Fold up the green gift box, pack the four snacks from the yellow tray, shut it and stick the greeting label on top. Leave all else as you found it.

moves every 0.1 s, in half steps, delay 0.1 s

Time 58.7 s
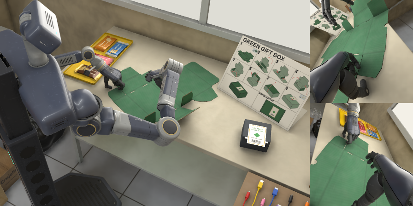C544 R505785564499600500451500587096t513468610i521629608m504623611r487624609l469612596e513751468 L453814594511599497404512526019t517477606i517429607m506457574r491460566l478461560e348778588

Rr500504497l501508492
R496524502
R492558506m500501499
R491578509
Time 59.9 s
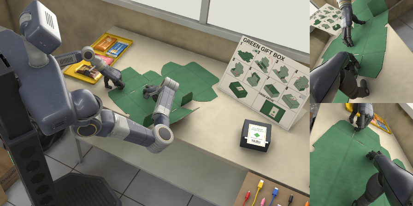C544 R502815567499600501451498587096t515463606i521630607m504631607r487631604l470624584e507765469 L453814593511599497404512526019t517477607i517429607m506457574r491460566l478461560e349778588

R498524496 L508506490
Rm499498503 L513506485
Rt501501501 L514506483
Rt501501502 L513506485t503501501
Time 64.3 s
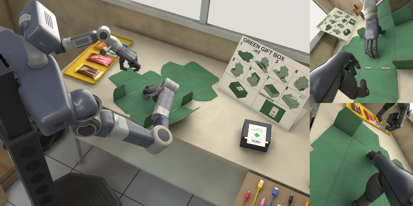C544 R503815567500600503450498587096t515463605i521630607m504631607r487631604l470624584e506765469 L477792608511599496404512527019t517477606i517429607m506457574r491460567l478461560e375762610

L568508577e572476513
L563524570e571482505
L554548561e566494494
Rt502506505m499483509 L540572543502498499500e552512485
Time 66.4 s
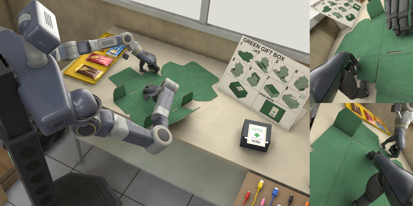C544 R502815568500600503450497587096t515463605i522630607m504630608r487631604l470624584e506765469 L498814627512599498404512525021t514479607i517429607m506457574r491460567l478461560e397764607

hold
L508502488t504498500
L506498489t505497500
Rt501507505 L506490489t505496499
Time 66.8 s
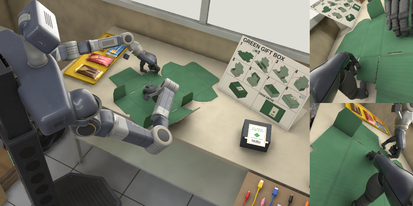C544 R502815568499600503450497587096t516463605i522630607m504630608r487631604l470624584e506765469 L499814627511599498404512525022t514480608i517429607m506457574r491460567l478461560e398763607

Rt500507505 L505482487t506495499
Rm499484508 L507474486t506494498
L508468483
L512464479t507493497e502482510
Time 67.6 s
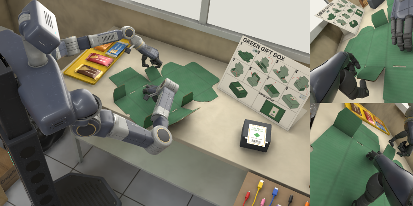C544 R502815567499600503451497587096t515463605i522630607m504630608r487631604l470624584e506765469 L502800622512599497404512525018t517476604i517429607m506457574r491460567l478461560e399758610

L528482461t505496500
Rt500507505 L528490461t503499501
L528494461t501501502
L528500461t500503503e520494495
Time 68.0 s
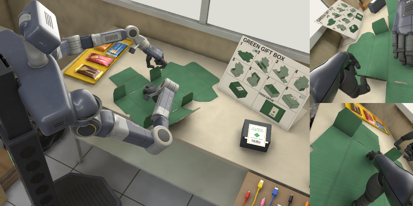C544 R502815567499600503451497587096t515463605i522630607m504630608r487631604l470624584e506765469 L508797614512599497404512525014t521472604i517429607m506457574r491460567l478461560e403756610

L528504461t499504503e522494494
L526512466497500493500t498505503e511510491
Rt499507506m500485508 L523522469495500485500t498505503
L518534476494500478500t498505503
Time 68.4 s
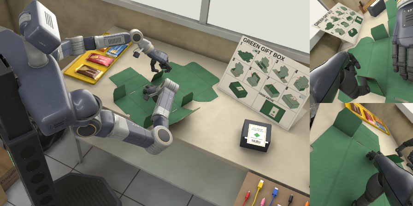C544 R502815567499600503451497587096t515463605i522630607m504630608r487631604l470624584e506765469 L514799607517598495405518525018t519476607i517429607m506457574r491460567l478461560e406758608

Rt499507505 L514540478493500475500t498503501
Rm500485507 L508544488495500480500t498502500
L502546499
L498540505500498500500
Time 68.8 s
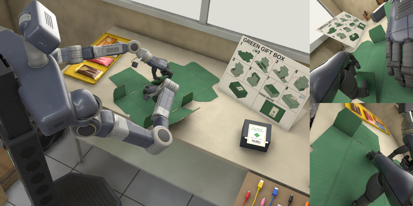C544 R502815567499600503451497587096t515463605i522630607m504630608r487631604l470624584e506765469 L517808605530595492408531525021t517479607i517429607m506457574r491460567l478461560e403768603

L497532503501500506500t499500500
Rm500486507 L490504511502500508500
L480468524504500509500t500499500
L471450538504500514500t500499499e490458531
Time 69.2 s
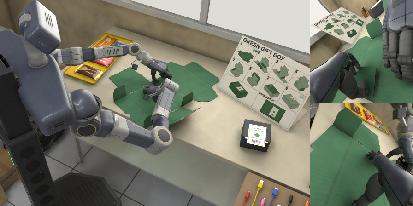C544 R502815567499600503451497587096t515463605i522630607m504630608r487631604l470624584e506765469 L514808607525597494406525525020t516479607i517429607m506457574r491460567l478461560e403767604

L462446546504500518500e492448535
L453450550503500516500e483456530
L443456548503500512500
L430464545
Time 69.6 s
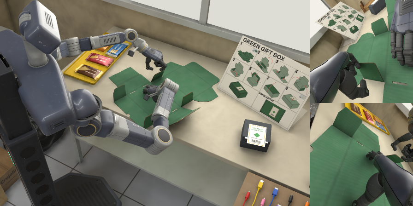C544 R502815567499600503451497587096t515463605i522630607m504630608r487631604l470624584e506765469 L503798618514599496404514525019t516477606i517429607m506457574r491460567l478461560e398758610

L420472541500500504500
L412488534e430502510
L405500528
L402506525
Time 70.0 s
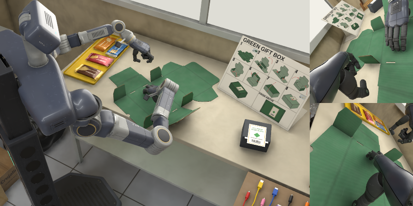C544 R502815567499600503451497587096t515463605i522630607m504630608r487631604l470624584e506765469 L484794625512599497404513525019t516477606i517429607m506457574r491460567l478461560e382759612

L402506525
L406520521
L417540516e437526474
Rm500487507 L437564507e454530471
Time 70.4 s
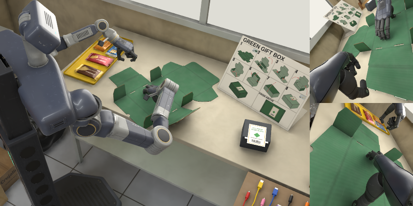C544 R502814567499600503451497587096t515463605i522630607m504630608r487631604l470624584e506765469 L464799630513599497404513525019t516477606i517429607m506457574r491460567l478461560e366765607

L460582499e472538467
Rt500506505 L480570494
L494542496
Rm500487506 L501524497
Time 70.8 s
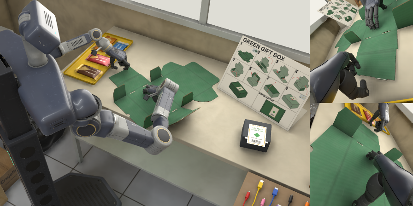C544 R502815567499600503451497587096t515463605i522630607m504630608r487631604l470624584e506765469 L458812629512599496404513525019t516477606i517429607m506457574r491460567l478461560e362771601

L504520498
L502512499
hold
Lt501500501
hold
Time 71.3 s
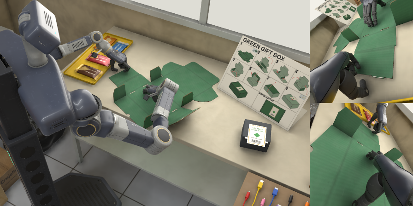C544 R502815567499600503451497587096t515463605i522630607m504630608r487631604l470624584e506765469 L458814629512599497404512525019t516477605i517429607m506457574r491460567l478461560e363772601

L502504499500500500500t501501502
L508504494
L516504486500502500500
L518506483
L516506482
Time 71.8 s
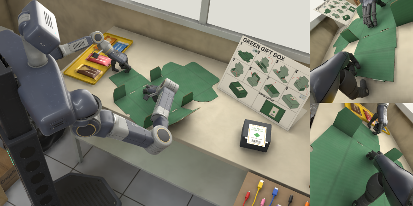C544 R502815567499600503451497587096t515463605i522630607m504630608r487631604l470624584e506765469 L460814627512599497404512526019t516477606i517429607m506457574r491460567l478461560e364772601

L512506483
Rm500488507 L511506486
Rt500507505 L511506486t503500501
hold
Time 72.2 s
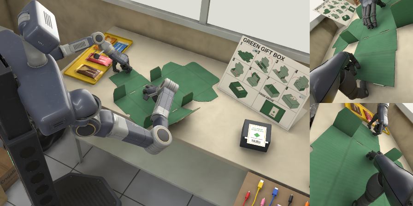C544 R502815567500600503451497587096t515463605i522630607m504630608r487631604l470624584e506765469 L461814626511599497404512526021t514479607i517429607m506457574r491460567l478461560e364772601

L509504487t504499500
L508502488t505498500
L508496490t505497499
L508492490t506496499
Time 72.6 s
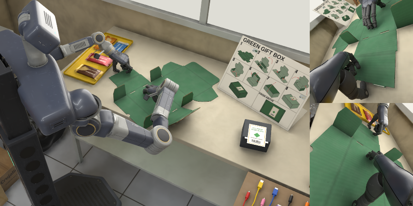C544 R502815567499600503451497587096t515463605i522630607m504630608r487631604l470624584e506765469 L461814626511599497404512526022t514481608i517429607m506457574r491460567l478461560e364772601

Rm499488507 L508486488t506495498
L508478488t506494498e496490506
L509472485t507493497e498486510
L511468482
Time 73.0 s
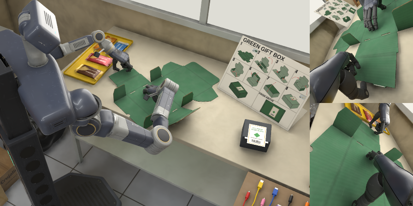C544 R502815567499600503451497587096t515463605i522630607m504630608r487631604l470624584e506765469 L462810626512599497404512526023t515481608i517429607m506457574r491460567l478461560e364770603

Rm499489507 L516462477t507492497
L522458470t507492497
L520470471
L513488481t506492498
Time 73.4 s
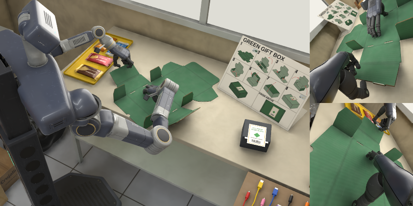C544 R502815567499600503451497587096t515463605i522630607m504630608r487631604l470624584e506765469 L464801623512599497404512526020t516478605i517429607m506457574r491460567l478461560e365768605

hold
L507506490t505494499
hold
Lt504496501
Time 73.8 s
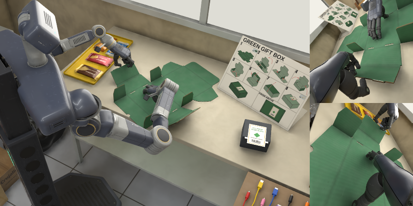C544 R502814567500600503451497587096t515463605i522630607m504630608r487631604l470624584e506765469 L464801623512599497404512526017t519475603i517429607m506457574r491460567l478461560e365767605

hold
Lt503498503
Lt502499504
Rt501506505
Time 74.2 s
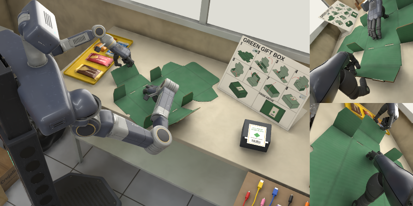C544 R502814567500600503451497587096t515463605i522630607m504630608r487631604l470624584e506765469 L464801623512599497404512526017t518475604i517429607m506457574r491460567l478461560e365767605

Lt502500504
Lt503499504
Rm500489506 Lt503499503
hold
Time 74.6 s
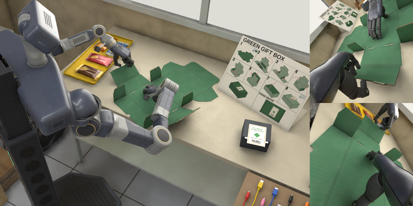C544 R502815567499600503451497587096t515463605i522630607m504630608r487631604l470624584e506765469 L464801623512599497404512526021t516479608i517429607m506457574r491460567l478461560e365767605

hold
Rt500506505 Lt505495500
Rm499490506 Lt505494499
Lt506493498
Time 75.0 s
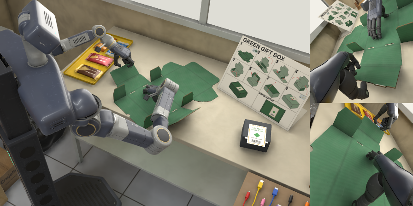C544 R502815567499600503451497587096t515463605i522630607m504630608r487631604l470624584e506765469 L464801623511599497404512526023t515481609i517429607m506457574r491460567l478461560e365767605

L512494479t506492498
L524478467t506492498
L533472456t506492499
L536478453t505492499e516490510
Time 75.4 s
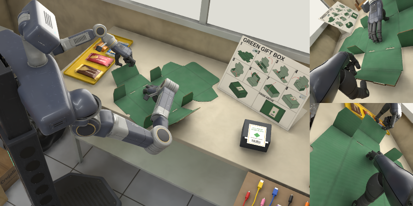C544 R502815567499600503451497587096t515463605i522630607m504630608r487631604l470624584e506765469 L468796619512599497404512526018t518476605i517429607m506457574r491460567l478461560e367766607

L514490483t504495500
L480500524t502498501
L459524550t500501501
L454552554t497505501
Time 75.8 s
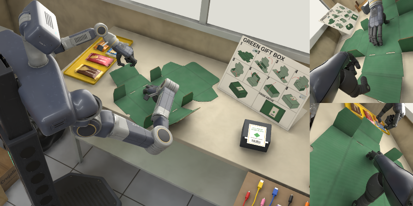C544 R502814567499600503451497587096t515463605i522630607m504630608r487631604l470624584e506765469 L465797621512599497404512526013t521472606i517429607m506457574r491460567l478461560e365766606

Rt500506505 L467574539t496505500e484524479
L483582521t497504500e495526480
L505560496t498502500e504522485
L521524475
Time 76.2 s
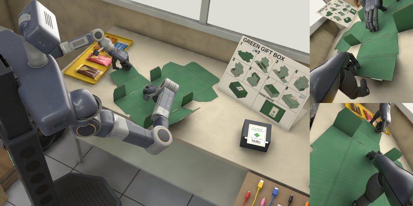C544 R502814567499600503451497587096t515463605i522630607m504630608r487631604l470624584e506765469 L461812626512599496404513526019t517477606i517430607m506457574r491460567l478461560e364772602

Rm499490505 L530484464i500499501
L532454459
L527430468
L524424471e512466525
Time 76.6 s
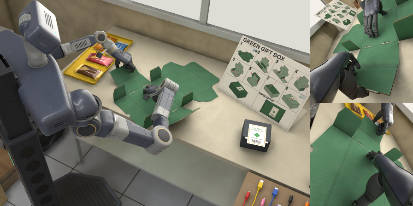C544 R502815567500600503451497587096t515463605i522630607m504630608r487631604l470624584e506765469 L467804619512599497404512526020t516478607i517429608m506457574r491460567l478461560e366770604

L527426468e517464527
Rm500490506 L533432461e522468525
L536440455r499500499
L541448450t503497498
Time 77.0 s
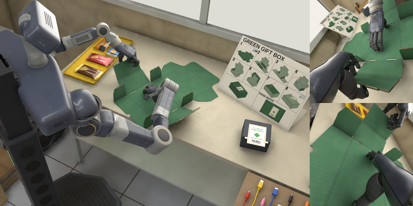C544 R502815567500600503451497587096t515463605i522630607m504630608r487631604l470624584e506765469 L473789611512599497404512526022t514480608i517429608m506457574r490459567l478461560e371762610

L543460450
Rt500507505 L543468450
L518468481t505495497
Rm500490507 L482460524t505494497e486478508
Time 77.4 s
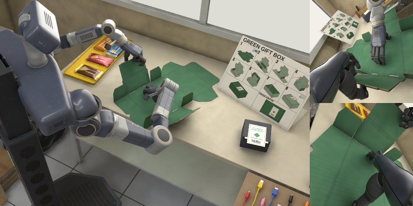C544 R503815567499600503451497587096t515463605i522630607m504631608r487631604l470624584e506765469 L480781603511599497404511527023t515480608i517429608m506457574r490459567l478461560e378758612

Rm499490507 L469450538t505494496e476472511
L479456521t502496498
Rt500506505 L481478482497508497500t500500501
L472502444494520492500t498502502
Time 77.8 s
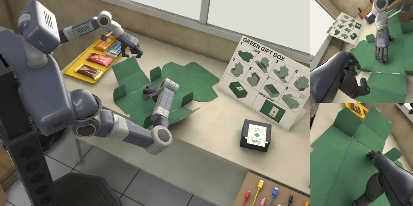C544 R502815567500600503451497587096t515463605i522630607m504631608r487631604l470624584e506765469 L475772606513599496405514528016t519474604i517429608m506457574r490460566l478461560e374755614

L462518423492526488500t498503502
Rt500506505 L457520416492528488500e463550468
Rm499489506 L459520415492528488500e465546468
L460520417492528488500t499501500e470546463
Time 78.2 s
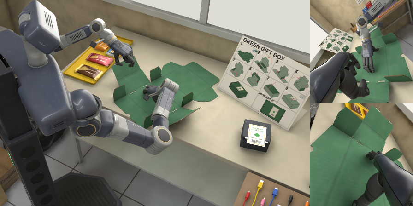C544 R502814567500600503451497587096t515463605i522630607m504631608r487631604l470624584e506765469 L467776588521597487414524546019t517477606i517429608m506457574r490460566l478461560e366766607

Rt500506505 L460518417491528489500e472548458
L460518417491528489500e476546456
L462520416492526488500e476546454
L462520418492526488500e477542451
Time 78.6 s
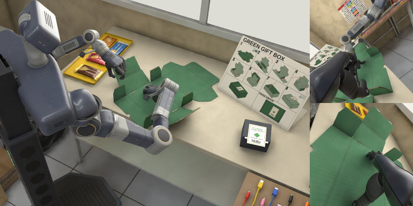C544 R502815567499600503451497587096t515463605i522630607m504630608r487631604l470624584e506765469 L458780569526594477428535560020t517477606i517429608m506457574r490460566l478461560e360776597

Rt501506505 L474512444494520492500
L489504476
L498502496
hold
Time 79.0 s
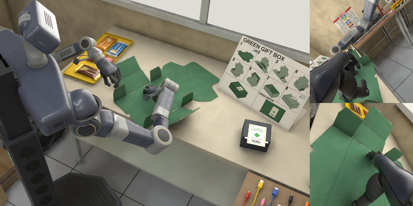C544 R502815567499600503451497587096t515463605i522630607m504630608r487631604l470624584e506765469 L455781561528592473435539565020t517477606i517429608m506457574r490460566l478461560e358780592

hold
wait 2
L501502502
hold
hold
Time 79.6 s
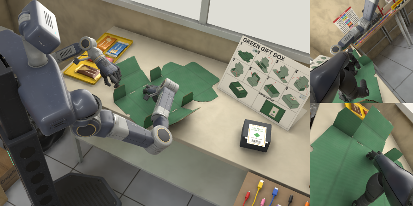C544 R502815567499600503451497587096t515463605i522630607m504630608r487631604l470624584e506765469 L455782562528592472435539565020t517477606i517429608m506457574r490460566l478461560e358780592

L501532488497500497500t500502500i500498500
L501562478492500493500t498509503i498491503
Rt500506505 L502570475492500493500e480542428
L503568479493500494500e483530439
